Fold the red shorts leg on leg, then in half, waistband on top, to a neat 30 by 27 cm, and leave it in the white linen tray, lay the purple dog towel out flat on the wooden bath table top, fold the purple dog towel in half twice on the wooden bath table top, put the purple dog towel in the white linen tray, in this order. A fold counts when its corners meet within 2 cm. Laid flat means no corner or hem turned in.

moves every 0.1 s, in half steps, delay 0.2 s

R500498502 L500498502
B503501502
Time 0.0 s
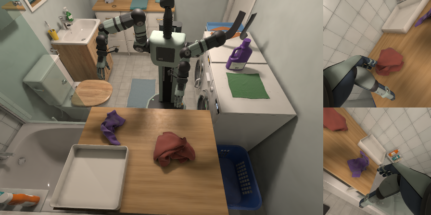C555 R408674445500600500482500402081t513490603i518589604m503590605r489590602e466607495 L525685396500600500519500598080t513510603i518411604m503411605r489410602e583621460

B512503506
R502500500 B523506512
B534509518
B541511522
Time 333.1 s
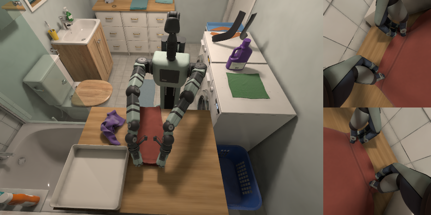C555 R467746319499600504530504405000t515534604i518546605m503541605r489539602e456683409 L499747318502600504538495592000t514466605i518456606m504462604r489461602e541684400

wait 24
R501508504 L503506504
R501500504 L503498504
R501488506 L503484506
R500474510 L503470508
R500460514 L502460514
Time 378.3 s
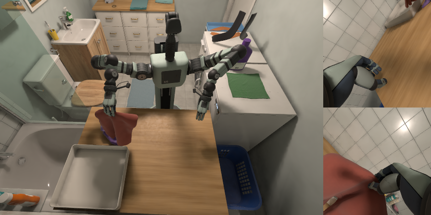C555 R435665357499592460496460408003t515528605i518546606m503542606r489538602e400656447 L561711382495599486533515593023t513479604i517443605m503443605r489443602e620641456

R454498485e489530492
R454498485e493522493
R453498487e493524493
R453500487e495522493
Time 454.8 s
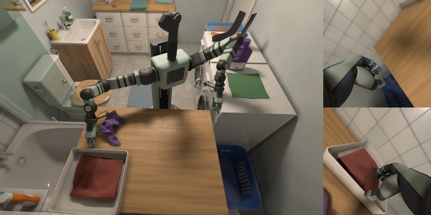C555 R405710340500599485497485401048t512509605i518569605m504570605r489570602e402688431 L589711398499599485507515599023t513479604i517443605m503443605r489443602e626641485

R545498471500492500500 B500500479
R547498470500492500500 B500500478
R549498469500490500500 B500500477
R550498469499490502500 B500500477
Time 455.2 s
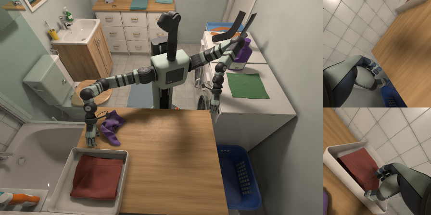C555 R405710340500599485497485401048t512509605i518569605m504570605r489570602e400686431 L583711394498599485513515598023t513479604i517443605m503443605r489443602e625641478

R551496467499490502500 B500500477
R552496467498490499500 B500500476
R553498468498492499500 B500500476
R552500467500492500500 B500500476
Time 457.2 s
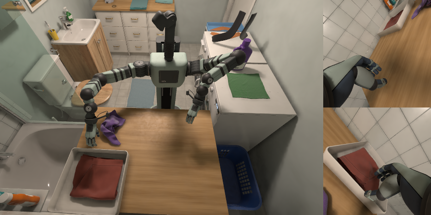C555 R405710340500599485496485401048t512509605i518569605m504570605r489570602e398679435 L543711376493599487547515587023t513479604i517443605m503443605r489443602e613641439

R543498474500492500500 B500500481
R540498475500492500500 B500500482
R537498476500492500500 B500500483
R535498479500494500500 B500500484
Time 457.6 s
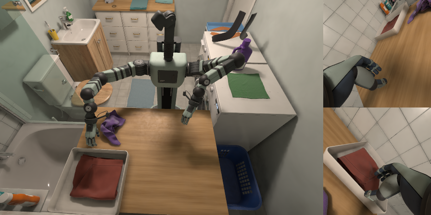C555 R405710340500599485496485401048t512509605i518569605m504570605r489570602e399677436 L536711374492599488552515584023t513479604i517443605m503443605r489443602e610641433

R535498481498494499500 B500500485
R532498482498494501500 B500500486
R529498483500494502500 B500500487
R527498484500496500500 B500500488
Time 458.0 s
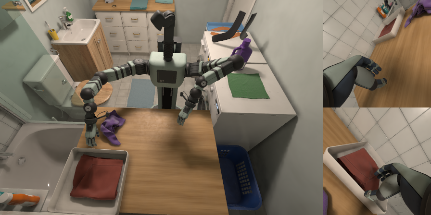C555 R405710340500599485497485401048t512509605i518569605m504570605r489570602e400676437 L531711373491599488556515581023t513479604i517443605m503443605r489443602e607641429

R524498485500496500500 B500500488
R523498487500496500500 B500500490
R521498488500496500500 B500500491
R516498491e513506484 B500500492
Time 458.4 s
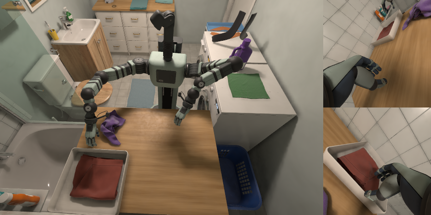C555 R405710340499599485496485401048t512509605i518569605m504570605r489570602e401676437 L527711373491599488559515579023t513479604i517443605m503443605r489443602e605641426

R516498493500498500500 B500500493
R513498494500498500500 B500500495
R511496496 B500500496
B500500497
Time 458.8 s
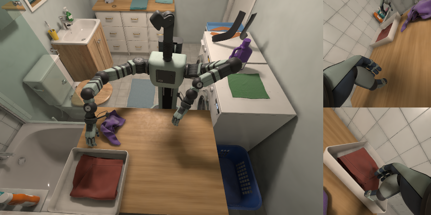C555 R405710340500599485496485401048t512509605i518569605m504570605r489570602e402676437 L523711372491599489561515578023t513479604i517443605m503443605r489443602e603641424

R504498501
hold
hold
hold
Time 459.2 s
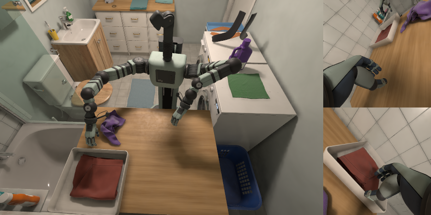C555 R405709340499599485496485401048t512509605i518569605m504570605r489570602e402676437 L523711372491599489562515577023t513479604i517443605m503443605r489443602e603641423

E511502
E535505
E568510
E600515
E624519
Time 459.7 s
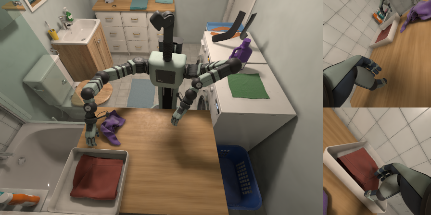C555 R405709340499599485496485401048t512509605i518569605m504570605r489570602e402676437 L523711372491599489562515577023t513479604i517443605m503443605r489443602e603641423

E635520
E633520
E617518
E589513
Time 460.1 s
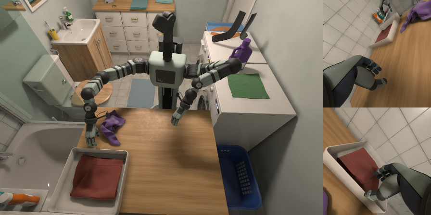C555 R405709340499599485496485401048t512509605i518569605m504570605r489570602e402676437 L523711372491599489562515577023t513479604i517443605m503443605r489443602e603641423

E553508
hold
hold
hold
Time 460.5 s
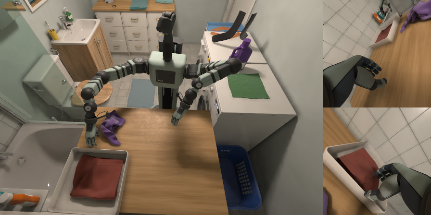C555 R405709340499599485496485401048t512509605i518569605m504570605r489570602e402676437 L523711372491599489562515577023t513479604i517443605m503443605r489443602e603641423

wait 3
R503498501
R506498500 B500500498
R511498495500498500500 B500500496
R518498490500496500500 B500500493
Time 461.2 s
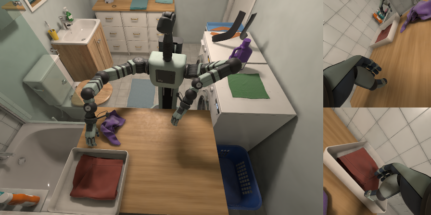C555 R405709340499599485496485401048t512509605i518569605m504570605r489570602e403676437 L523711372491599489562515577023t513479604i517443605m503443605r489443602e603641423

R524498485500496500500 B500500490
R530498483500494500500 B500500487
R534498478500494500500 B500500485
R539500476500492500500 B500500482
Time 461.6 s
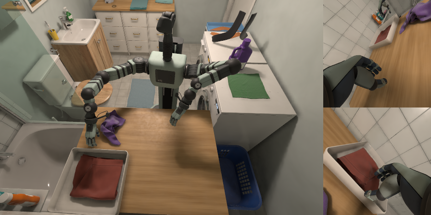C555 R405709340500599485496485401048t512509605i518569605m504570605r489570602e404675437 L520711372490599489564515576023t513479604i517443605m503443605r489443602e601641421

R543500474500492500500 B500500481
R546498471498492501500 B500500480
R550496470498492501500 B500500478
R550498470500492500500 B500500477
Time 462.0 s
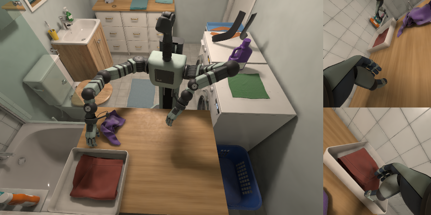C555 R405710340500599486496486401048t512509605i518569605m504570605r489570602e407674437 L513711372490599490568515572023t513479604i517443605m503443605r489443602e596641416

R549498469500490500500 B500500478
R549498470500490500500 B500500478
R547498470500492500500 B500500478
R546500472500492500500 B500500479
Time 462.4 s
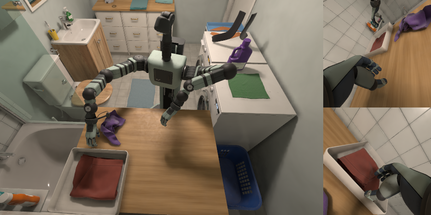C555 R406709339499599485497485401048t512509605i518569605m504570605r489570602e412672437 L505711372489599490572515567023t513479604i517443605m503443605r489443602e591641410

R543500475500492500500 B500500481
R538498477498492501500 B500500483
R534498482498494501500 B500500485
R529498485499496498500 B500500487
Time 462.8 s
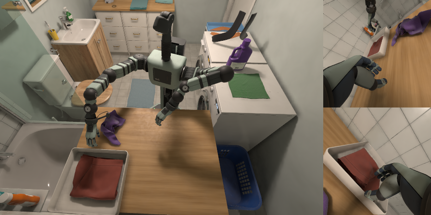C555 R406709339499599486497486401048t512509605i518569605m504570605r489570602e418670436 L497711373488599491576515563023t513479604i517443605m503443605r489443602e586641406

R523498488499496498500e552500470 B500500490
R517500493e544502475 B500500493
R512502499e525502487 B500500495
Re514500495
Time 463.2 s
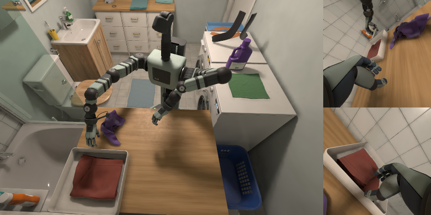C555 R405709339500599485497485401048t512509605i518569605m504570605r489570602e423670435 L493711374488599491579515560023t513479604i517443605m503443605r489443602e584641404

R502498506500500500500
hold
hold
hold
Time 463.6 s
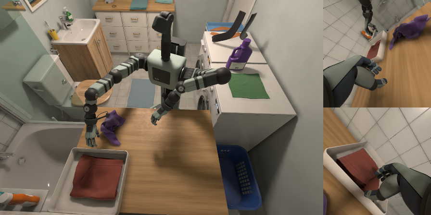C555 R405709339500599485496485401048t512509605i518569605m504570605r489570602e427670433 L492711374488599491579515559023t513479604i517443605m503443605r489443602e583641403

R502502509t500501500 L498498501t500501500i500499500m500499500r500499500
R499506516502502499500t500504500i499499500m500499500r500498500 L489500498t500504500i500496500m500496500r500496500
R492498526500506500500t501512499i499494500m500497500 L476500495t500507500i500492500m500492500r500492500
R484492539498510501500t500502500i500499500m500499500 L462502489500498500500t500509500i500491500m500491500r500491500
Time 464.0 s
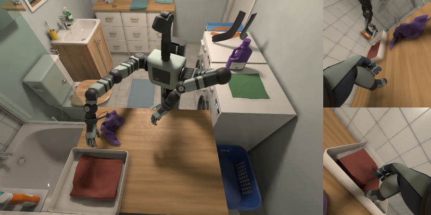C555 R406710339500599485496485401048t513509605i518569605m504570605r489570602e424671435 L492711374488599492579515559024t513479604i517442605m503442605r489442602e582641403

R477492552500514500500t500498500i500499500m500499500 L451504484i500493500m500493500r500493500
R476494561500516500500i500502500e439522546 L440508480500498497500
R479496566502518499500 L435510477
R481498564502520499500 L432514476502498499500
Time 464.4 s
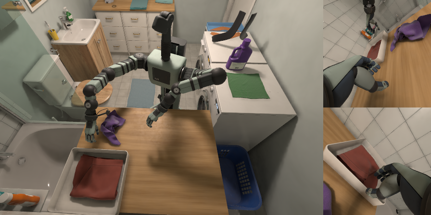C555 R401709348498599486487486402042t513513604i518567605m504568605r489568602e407675446 L483712370488599492578514560042t512488604i518433605m503433605r489433602e570639400

R485498564503520500500 L433514478
R488496564503518500500 L434516479500498500500
R493496563503518500500e474488542 L437518480500496500500
R497500562502520499500e476478545 L437520480500496500500
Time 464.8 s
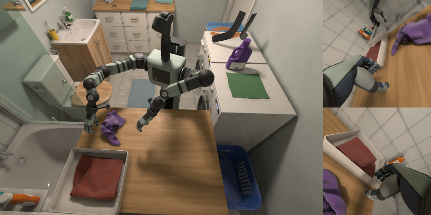C555 R397708362496599487472487405044t513511604i517568605m504568605r489568602e398677457 L468715364490599493578512561043t512489604i518432605m503432605r489432602e553641397

R502502559500520500500e481476542 L437520480
R505508559502520499500e486478538 L438522481500498500500
R506514558502520499500e489478536 L438526481500496500500
R506520558502520499500e491480532 L438528481500496500500
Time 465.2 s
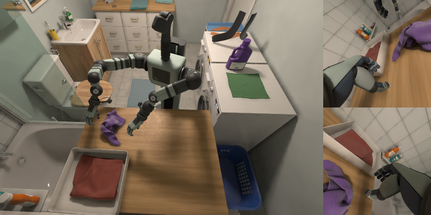C555 R396709375495599488458487410044t513511604i517568605m504568605r489568602e393672467 L453720360491599493577512563043t512489604i518432605m503432605r489432602e538646395

R506526558503520500500e493482530 L440530483
R508532557502518499500e495484526 L441534482500498500500
R508534554502518499500e496482525 L442536483500496500500
R509532548502518499500e499484516 L448534487500496500500
